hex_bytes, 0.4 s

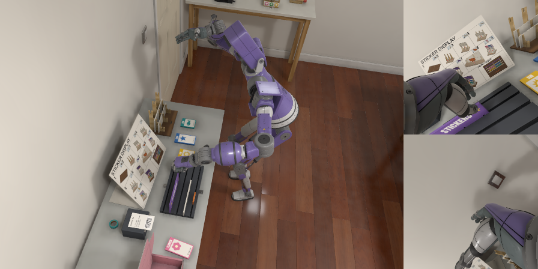R -32 1144 1690, -49 -6 -87, -84 29 46, 96, tips 15 -12 123, 21 106 124, 4 106 125, -13 107 122. L -38 1543 1084, -11 99 4, 98 11 -19, 18, tips 15 -30 125, 24 -63 125, 6 -63 125, -10 -40 66. Base. Camera 1675, 4 76 65, 100 -5 0

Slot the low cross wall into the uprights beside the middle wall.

800800800800800800000800800800800800800800800800800800800453A1E9487A17E67E0CFA800800800800800800800800800800800800800800800
